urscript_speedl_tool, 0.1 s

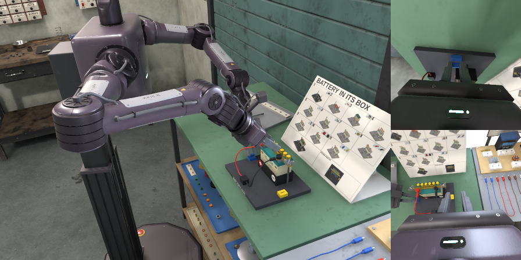R 173 547 780, 67 71 22, 32 0 -95, 26. L 153 763 1046, 16 88 -44, 94 0 33, 18. Base. Camera 814, -4 52 85, 100 8 0

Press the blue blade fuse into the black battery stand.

speedl(in_tool([0.000, 0.000, 0.000, 0.00, 0.00, 0.00]), a=5) # right
rq_move(196) # right
speedl(in_tool([0.004, 0.000, 0.015, 0.00, 0.00, 0.00]), a=5) # left
rq_move(255) # left
set_base([0.000, 0.000, 0.00])
